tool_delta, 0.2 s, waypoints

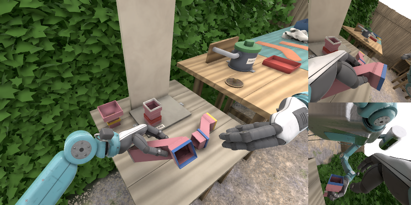R 165 262 201, -78 57 25, -55 -44 -71, 50, tips 15 16 124, 21 81 125, 4 82 125. L 31 377 247, 89 35 -30, -26 -16 -95, 24, tips 16 -27 124, 20 -66 125, 2 -65 125. Base. Head -20 40. Camera 524, 0 64 77, 100 0 0

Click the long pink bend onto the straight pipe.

R500543483483494503506t500495500i500502500m500501500 L520499485495517495485t507448468i500536481m502521490 B500500500 E499500
